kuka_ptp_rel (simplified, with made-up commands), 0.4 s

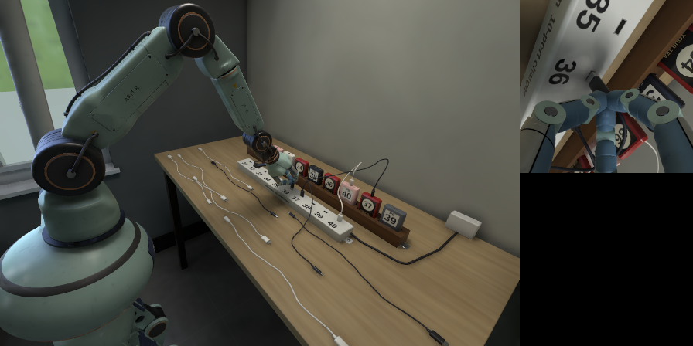R joints 3 38 110 3 -12 -6, 623 -32 81, 63 -4 -77, 77 2 63, 0, tips 0 -7 147, 7 4 146, -7 3 147. Torso joints 314. Base. Camera 29 -621 556, 53 70 -48, 81 -59 3

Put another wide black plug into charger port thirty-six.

PTP_REL {A1 0.05, A2 0.49, A3 0.36, A4 -0.40, A5 -0.83, A6 0.36}
